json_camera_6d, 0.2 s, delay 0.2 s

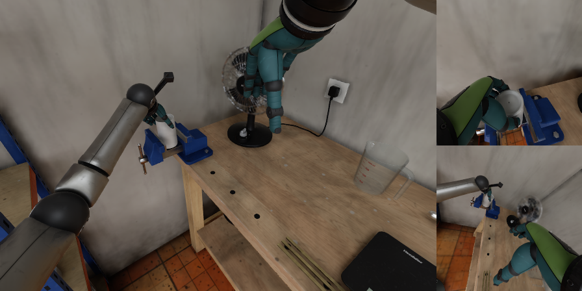R 68 -63 350, 0 80 59, -17 -59 79, 96, tips 15 -12 123, 21 106 124, 4 106 125, -13 107 122, -28 104 102. L -191 -89 817, 38 50 78, 65 45 -61, 58, tips 14 -11 124, 21 -83 126, 4 -84 125, -13 -79 121, -28 -85 109. Camera 1467, 0 -80 -59
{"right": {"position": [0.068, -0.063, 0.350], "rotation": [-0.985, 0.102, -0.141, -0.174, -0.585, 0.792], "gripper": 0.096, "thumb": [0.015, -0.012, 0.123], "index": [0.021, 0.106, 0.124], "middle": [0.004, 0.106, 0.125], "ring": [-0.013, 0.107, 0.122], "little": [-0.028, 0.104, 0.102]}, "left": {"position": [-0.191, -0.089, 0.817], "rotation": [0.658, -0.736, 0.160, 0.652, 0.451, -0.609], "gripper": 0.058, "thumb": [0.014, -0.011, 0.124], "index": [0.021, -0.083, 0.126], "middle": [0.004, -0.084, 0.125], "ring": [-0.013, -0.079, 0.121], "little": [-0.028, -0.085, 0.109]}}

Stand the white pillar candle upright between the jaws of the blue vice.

{"right": {"position": [0.068, -0.063, 0.350], "rotation": [-0.985, 0.102, -0.141, -0.174, -0.585, 0.792], "gripper": 0.096, "thumb": [0.015, -0.012, 0.123], "index": [0.021, 0.106, 0.124], "middle": [0.004, 0.106, 0.125], "ring": [-0.013, 0.107, 0.122], "little": [-0.028, 0.104, 0.102]}, "left": {"position": [-0.192, -0.079, 0.823], "rotation": [0.658, -0.736, 0.160, 0.653, 0.451, -0.609], "gripper": 0.043, "thumb": [0.016, -0.043, 0.118], "index": [0.020, -0.064, 0.123], "middle": [0.004, -0.073, 0.123], "ring": [-0.013, -0.075, 0.121], "little": [-0.028, -0.085, 0.109]}}
